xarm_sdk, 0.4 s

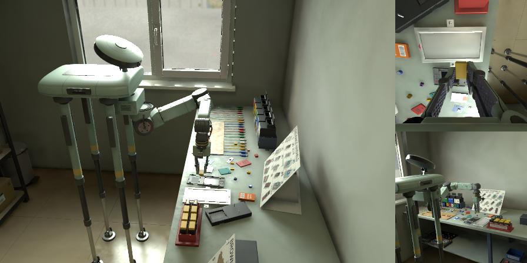R 572 -262 910, -1 1 -100, -100 4 1, 24. Base. Camera 639 -1603 1809, -6 89 -46, 100 6 0
arm.set_servo_cartesian([572.2, -262.1, 909.7, 179.6, 0.3, -92.2])
arm.set_gripper_position(172)
base.move(0.0, 0.0, 0.0)

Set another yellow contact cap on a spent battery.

arm.set_servo_cartesian([557.5, -375.8, 909.7, 179.8, -0.3, -91.4])
arm.set_gripper_position(149)
base.move(0.1, -0.1, 0.0)
